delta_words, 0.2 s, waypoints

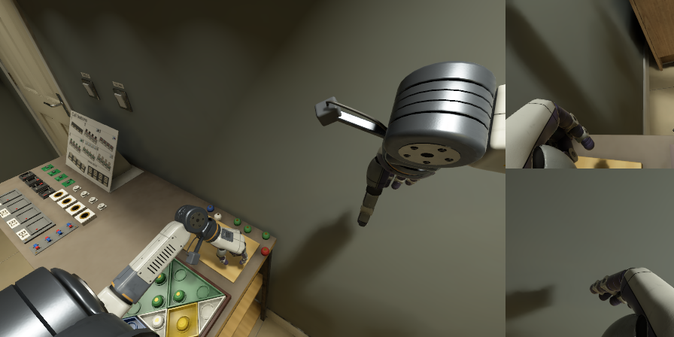R 211 283 276, 0 100 0, 59 0 81, 96, tips 15 -12 123, 21 106 124, 4 106 125, -13 107 122, -28 104 102. L -61 672 371, 0 100 -1, -100 0 -2, 20, tips 15 -22 124, 15 -72 125, 6 -43 74, -10 -40 66, -22 -39 60. Base. Camera 751, 0 62 78, 100 0 0

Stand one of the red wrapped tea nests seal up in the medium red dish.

R right 0 tipaway 0 L right 43 down 6 away 32 ccw 7 open 1t500499500i500500500m500500500r500500499l500500500 B500500500
